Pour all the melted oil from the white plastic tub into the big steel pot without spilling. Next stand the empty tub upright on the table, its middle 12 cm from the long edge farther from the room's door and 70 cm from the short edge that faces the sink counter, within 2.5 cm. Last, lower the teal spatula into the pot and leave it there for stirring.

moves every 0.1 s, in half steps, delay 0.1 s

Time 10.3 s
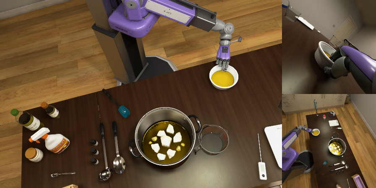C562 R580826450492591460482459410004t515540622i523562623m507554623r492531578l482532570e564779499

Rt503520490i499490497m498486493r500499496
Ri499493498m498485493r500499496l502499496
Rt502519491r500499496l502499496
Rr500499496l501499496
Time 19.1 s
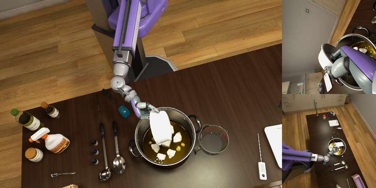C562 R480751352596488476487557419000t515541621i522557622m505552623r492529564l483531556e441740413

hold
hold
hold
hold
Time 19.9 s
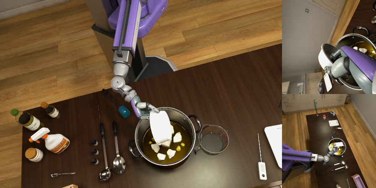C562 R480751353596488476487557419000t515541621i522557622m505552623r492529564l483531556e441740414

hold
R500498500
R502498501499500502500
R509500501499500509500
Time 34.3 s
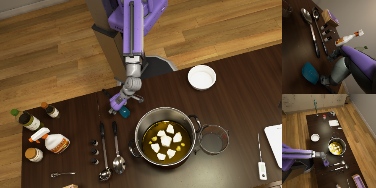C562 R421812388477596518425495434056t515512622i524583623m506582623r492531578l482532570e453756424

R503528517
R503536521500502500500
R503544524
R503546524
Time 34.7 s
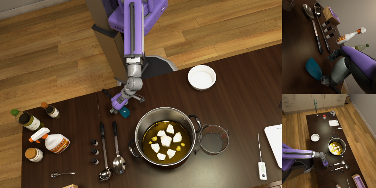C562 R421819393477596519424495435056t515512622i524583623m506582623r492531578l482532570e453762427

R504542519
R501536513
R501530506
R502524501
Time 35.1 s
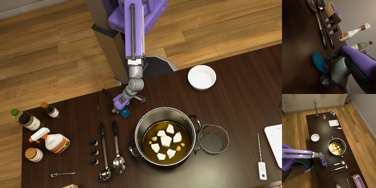C562 R422828395477596519424495435056t515512622i524583623m506582623r492531578l482532570e453768429

R500516500
R500510500
R499510502
hold
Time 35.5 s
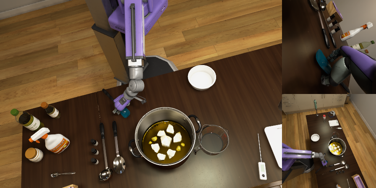C562 R422829395478596519424495435055t514513622i524583623m506582623r492531578l482532570e453769428

Rt502499500
hold
hold
R497504501t503498501
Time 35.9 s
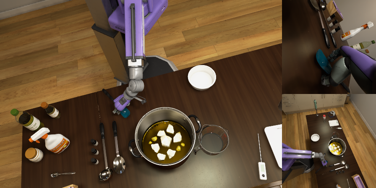C562 R422829395478596519424496435055t514513621i524583623m506582623r492531578l482532570e453769428

Rt502499501i500498500m500498500
Rt501503501i500495500m500494500
R499504502t501504500i500495500
Rt501505500i500495500m500494499
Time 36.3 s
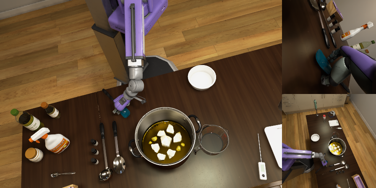C562 R422829395478596519424496435051t514513622i524579623m506578623r492531578l482532570e453769428

Ri500495500m500494499
Ri500495500m500494500
Rt501505500i500495500
Ri500495500m500496500
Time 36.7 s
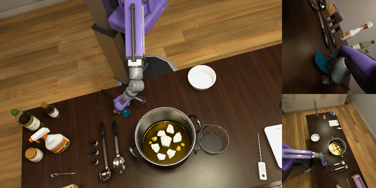C562 R422829395478596519424495435043t513515622i524574623m506571623r492531578l482532570e453769428

Rt502505500i500495500m500495500
Rt502506500i500499500m500495500
Rt502501500m500495500
Rt502503500i500497500m500499500
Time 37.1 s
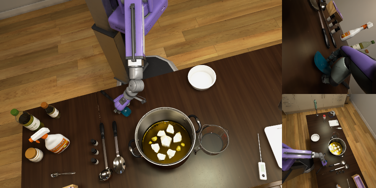C562 R422829395478596519424495435039t513515622i524572623m506567623r492531578l482532570e453769429

Rt502512498i499492499m500496498r500500498l501500499
Rt503521496i499489498m500492496r500499496l501499496
Rt504526493i499488497m499489495l502499496
Rt503519495i499489498m499491497r500499496l502499496
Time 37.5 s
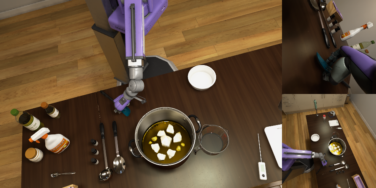C562 R422829395477596519424495435016t516531619i523563622m506561621r492530575l483531567e453770429

Rt501511497i499491498m499490497r500499496l502500496
Rt499506499i499492499m500490497r500499496l501499496
Rt499508498i499491498m500489496r500499496l501499496
Rt500514495i499490498m500489496r500499496l500499496
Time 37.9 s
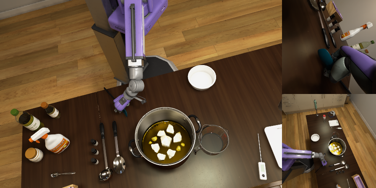C562 R422830395477596518424495435009t516534619i522558622m506557620r492529571l484530562e453770429

R502496501t501520492i499489497m499488495r500499496
R500490500t501521490m499488494r500499496l500500498
R499480497t501522491i498488496m499485494r500499496l500501498
R501470496t500516495i499492498m500488496r500500496
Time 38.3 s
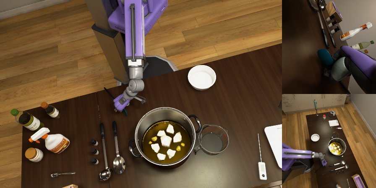C562 R422828395477596519424495435006t516535619i523556621m505555621r492528567l483530558e453768429

R501458488l500501499
R501448481t500516494
R503436471501498503500t500517493m501489494r499501498
R506426463499494504500
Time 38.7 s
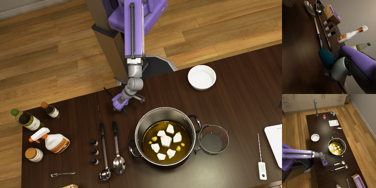C562 R422817391477595519425494435005t516534620i523555621m505554622r492528565l483531557e454760426

R509418455498488506500
R513412453498482506500t500520491i499492497m498487493r500500498
R519406450498478511500t500523490i498491497m498486492
R522402450497476512500t501525488i498489496m499484491
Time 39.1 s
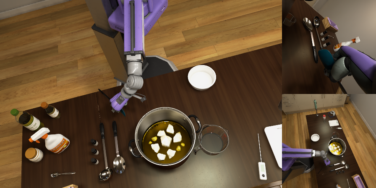C562 R424798381470594515433490426005t515535620i523555621m502553622r492529564l483531557e456746421

R527400450497474515500i498488495m503484490
R528398452499472516500t501527487i497485494m501481489
R532402454500472517500t501527488m499481490
R536404452502470518500
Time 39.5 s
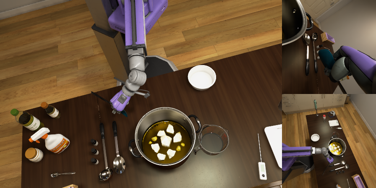C562 R430777371458590507450484415004t515535620i521555621m506553622r492529564l483531557e461732417

R538410451504470522500
R541418451506470523500
R542430449510468524500
R542446449513468523500
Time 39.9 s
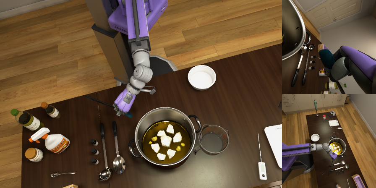C562 R438760360443582501473482405004t515535620i521555621m507553623r492529564l483531557e468721412

R543464447515470525500i500487495m498481488
R546480447516472526500
R546496447519474525500
R547508445522474525500
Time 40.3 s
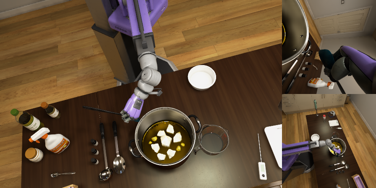C562 R447754348429571498495492400004t515535620i523554621m506553623r492529564l483531557e477719402

R547522445522474525500t500524489i498490496m499481489l501500500
R548532448523476523500t499520492i499492498m499483491
R548538448523476523500t499523490i498491497m499482489
R546540451524478521500t500526488i498489496m499480488
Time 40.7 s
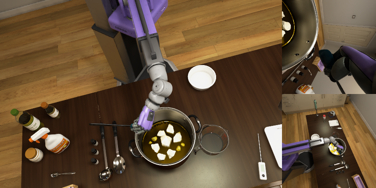C562 R456760336418557495513511401004t515535621i524554621m506553623r492529564l483531556e486725390

R539538461519482518500t500528487i497489496m498479487
R533534469515484513500t501528486
R524522480510488510500
R513514487508494506500
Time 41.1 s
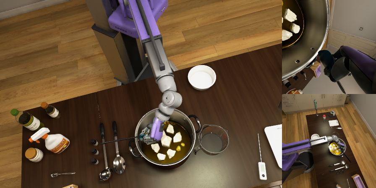C562 R463767329413548492522525406004t515535621i523554621m507553623r492529564l483531556e493731382

R506506495t499521491i499494498m498483490
R503500499500498500500t499519492i500495498
hold
hold
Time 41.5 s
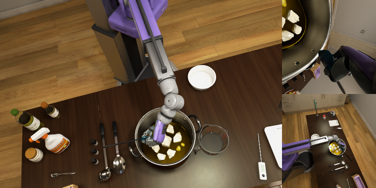C562 R464768328412548492523526406004t515535621i524554621m506553623r492529564l483531556e494732381

hold
hold
hold
R499498502
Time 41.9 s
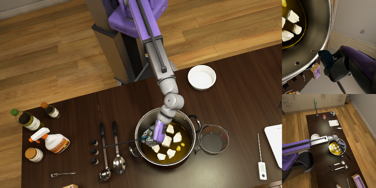C562 R464768328412548492523526406005t515534621i524554621m506553623r492529564l483531556e494732381

hold
hold
R503508499501500498500
R506520495
